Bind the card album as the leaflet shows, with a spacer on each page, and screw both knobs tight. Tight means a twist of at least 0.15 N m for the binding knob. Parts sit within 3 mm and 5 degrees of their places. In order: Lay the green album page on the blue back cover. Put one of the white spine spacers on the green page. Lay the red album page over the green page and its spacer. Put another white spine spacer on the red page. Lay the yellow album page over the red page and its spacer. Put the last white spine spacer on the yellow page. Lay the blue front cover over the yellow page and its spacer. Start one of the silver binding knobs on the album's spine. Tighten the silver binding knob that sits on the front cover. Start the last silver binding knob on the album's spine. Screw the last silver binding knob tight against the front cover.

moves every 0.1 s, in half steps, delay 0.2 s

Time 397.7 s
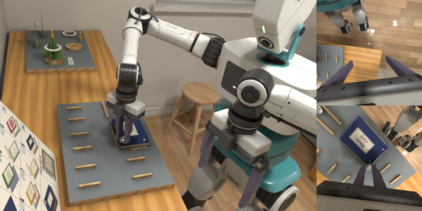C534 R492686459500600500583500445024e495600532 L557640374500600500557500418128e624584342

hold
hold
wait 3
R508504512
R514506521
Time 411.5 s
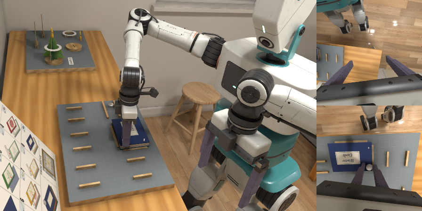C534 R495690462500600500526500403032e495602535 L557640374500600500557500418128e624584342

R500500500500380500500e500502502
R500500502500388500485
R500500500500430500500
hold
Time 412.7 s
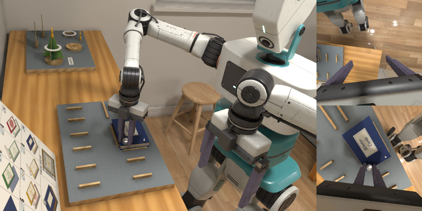C534 R495690462500600500589500454024e495603535 L557640374500600500557500418128e624584342

R500500500500618500500e500494498
R500500500500618500500
R500500500500618500500
R500500500500618500500e500496498
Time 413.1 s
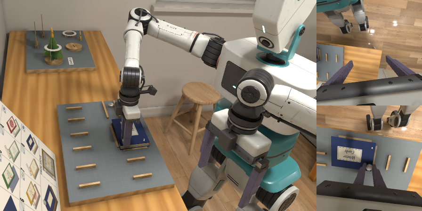C534 R495690462500600500522500402024e495602534 L557640374500600500557500418128e624584342

R500500500500618500500
R500500500500618500500
R500500500500618500500e500494498
R500500500500618500500
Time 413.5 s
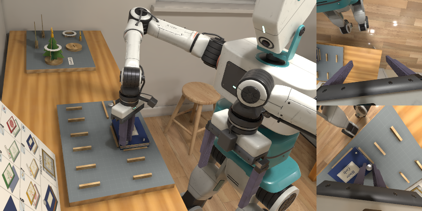C534 R495690462500600500438500421024e495601534 L557640374500600500557500418128e624584342

R500500500500618500500
R500500500500618500500e500496500
R502500502500618500500
R502500500500620500500
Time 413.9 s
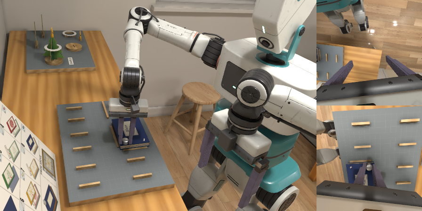C534 R495690462500600500400500498024e495601534 L557640374500600500557500418128e624584342

R500500500500620500500e500494498
R500500500500618500500
R500500500500618500500
R500500500500618500500e500496500
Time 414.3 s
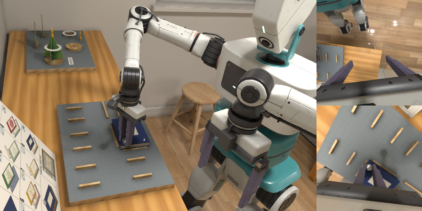C534 R495690462500600500435500576024e496600533 L557640374500600500557500418128e624584342

R500500500500618500500
R500500500500618500500
R500500500500618500500e501494496
R500500500500618500500
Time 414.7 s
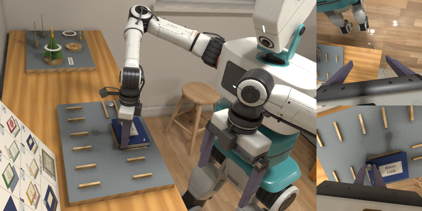C534 R495690462500600500529500596024e496599533 L557640374500600500557500418128e624584342

R500500500500618500500
R500500500500610500510e501494496
R500500500500570500508
R500500500500526500500
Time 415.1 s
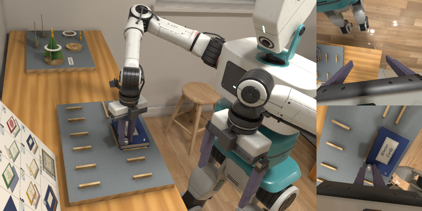C534 R495690462500600500587500549024e496599533 L557640374500600500557500418128e624584342

hold
hold
hold
hold
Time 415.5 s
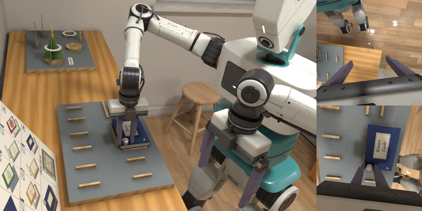C534 R495690462500600500595500530032e496598533 L557640374500600500557500418128e624584342

hold
R500500498500450500500
R500498498500402500500
R500498500500384500500e500502502
R500500500500382500500
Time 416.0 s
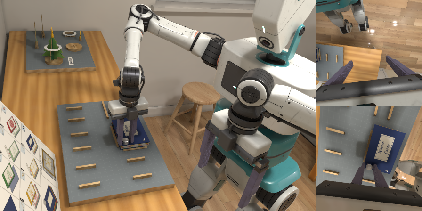C534 R495690462500600500585500553032e496598533 L557640374500600500557500418128e624584342

R500500500500380500500
R500500500500380500500e500502500
R500500500500382500500
R500500500500382500500
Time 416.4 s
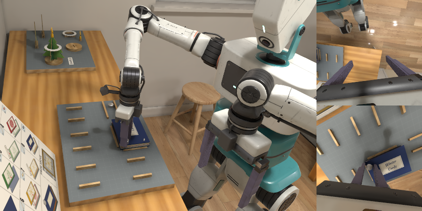C534 R495690462500600500502500600032e496599533 L557640374500600500557500418128e624584342

R500500500498382500500e501502504
R500500500498382500500
R500500500500382500500
R500502500500380500500
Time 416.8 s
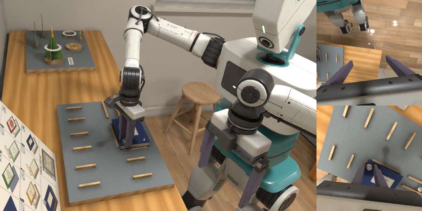C534 R495690462500600500424500565032e496600534 L557640374500600500557500418128e624584342

R498500500500380500500e500500500
R500500500500382500500
R500500500500382500500
R500500500500382500500e500500500
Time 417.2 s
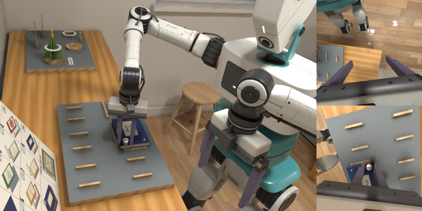C534 R495690462500600500400500492032e495601534 L557640374500600500557500418128e624584342

R500500500500382500500
R502500500500380500500
R502500500500380500500
R500500500500382500500e500498498
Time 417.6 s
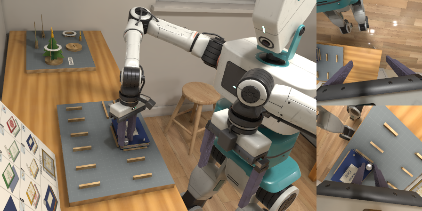C534 R495690462500600500453500412032e495601534 L557640374500600500557500418128e624584342

R498500500500382500500
R498500500500382500500
R500500500502382500500
R500500500502382500500e498498498
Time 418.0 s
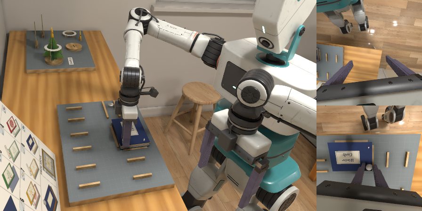C534 R495690462500600500539499408032e495602534 L557640374500600500557500418128e624584342

R500500500500382500500
R500500500500390500485
R502500500500430500500
R500500500500474500500
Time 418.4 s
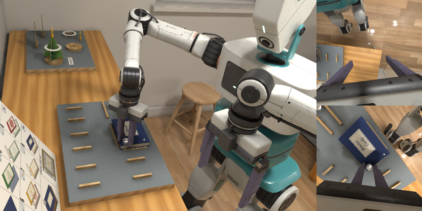C534 R495690462500600500595500469032e495603534 L557640374500600500557500418128e624584342

hold
hold
hold
R500500500500508500492
R500500500500550500500e500492498
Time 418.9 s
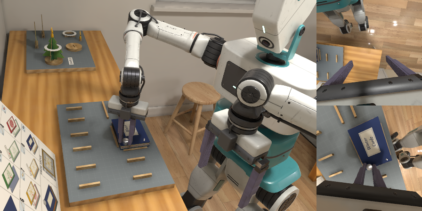C534 R495690462500600500598500480024e495603534 L557640374500600500557500418128e624584342

R500500500500594500500
R500500500500614500500
R500500500500618500500e500496498
R500500500500618500500
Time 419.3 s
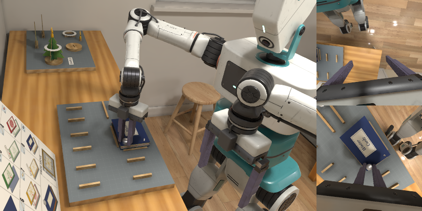C534 R495690462500600500585500447024e495602534 L557640374500600500557500418128e624584342

R500500500500618500500
R500500500500618500500e500496498
R500500500500618500500
R500500500500618500500
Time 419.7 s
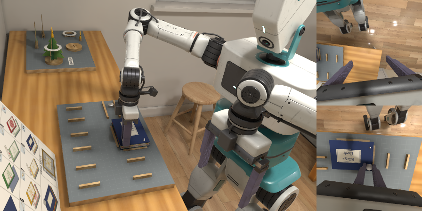C534 R495690462500600500513500401024e495602534 L557640374500600500557500418128e624584342

R500500500500618500500e500496498
R500500500500618500500
R500500500500618500500
R500500500500618500500e500494498
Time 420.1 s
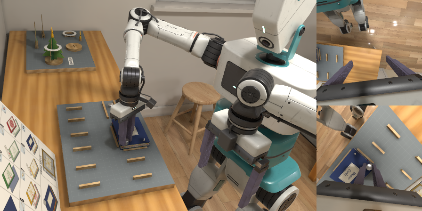C534 R495690462500600500424500435024e495601534 L557640374500600500557500418128e624584342

R500500500500618500500
R500500500500618500500
R500500500500620500500e500496498
R500500500500620500500
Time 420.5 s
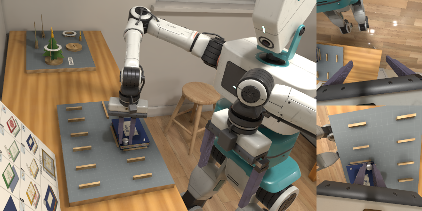C534 R495690462500600500402500518024e496601534 L557640374500600500557500418128e624584342

R500500500500618500500
R500502500500618500500e500494498
R500502500500618500500
R500502500500618500500
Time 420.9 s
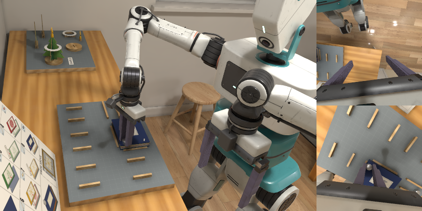C534 R495690462500600500452500588024e496599533 L557640374500600500557500418128e624584342

R500502500500618500500
R500502500500618500500e500494498
R500502500500618500500
R500502500500618500500
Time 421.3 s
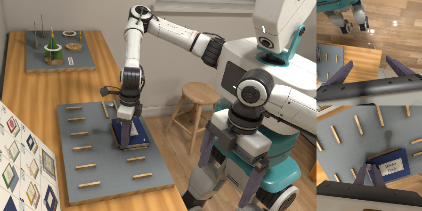C534 R495690462500600500537500593024e496599533 L557640374500600500557500418128e624584342

R500502500500610500510e500494498
R500502500500570500508
R500502500500526500500
hold
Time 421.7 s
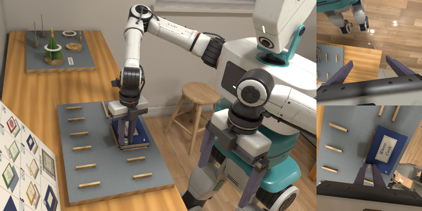C534 R495690462500600500590500543024e496598533 L557640374500600500557500418128e624584342

hold
hold
hold
hold
R500496500500456500500
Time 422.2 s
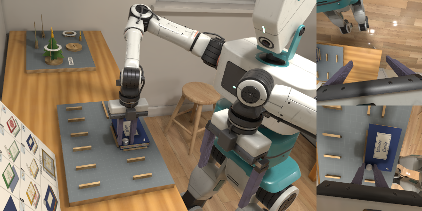C534 R495691462500600500595500532032e496598533 L557640374500600500557500418128e624584342

R500494502500412500500
R500498502500396500500
R500500500500396500500e500500500
R500500500500396500500
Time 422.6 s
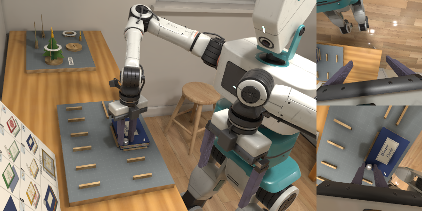C534 R495690462500600500574500568032e496598533 L557640374500600500557500418128e624584342

R500498500500396500500
R500500500500396500500e500502502
R500500500500396500500
R500500500500394500500
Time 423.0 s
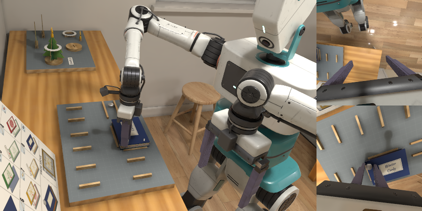C534 R495690462500600500495500600032e496599534 L557640374500600500557500418128e624584342

R500500500500394500500e500504500
R498500500500396500500
R500500500500396500500e500500500
R500500500500396500500
